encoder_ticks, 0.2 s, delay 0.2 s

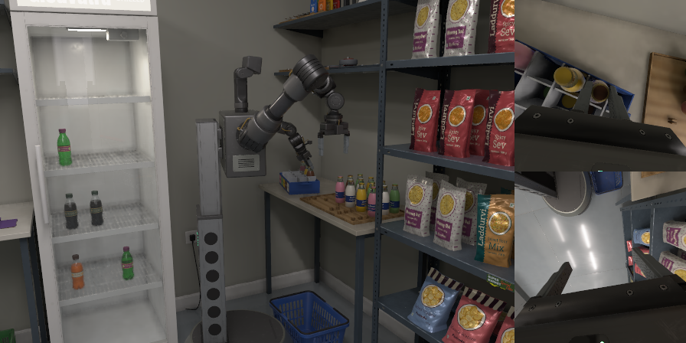R joints 148 40 -125 128 -69 37 -115, 398 -289 1203, -1 0 -100, 96 28 -1, 110. L joints 94 75 -113 75 -42 -2 -75, 560 681 953, 49 11 -86, 22 -98 0, 29. Torso joints 787. Base. Camera -184 -2096 1499, 14 97 -20, 99 -15 -2
3733,2506,622,3507,1265,2469,740,110,3115,2898,766,2903,1566,2026,1192,29,787,0,0,2048

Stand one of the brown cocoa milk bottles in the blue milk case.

3733,2505,622,3506,1265,2469,740,110,3116,2899,767,2902,1565,2026,1191,54,787,0,0,2048
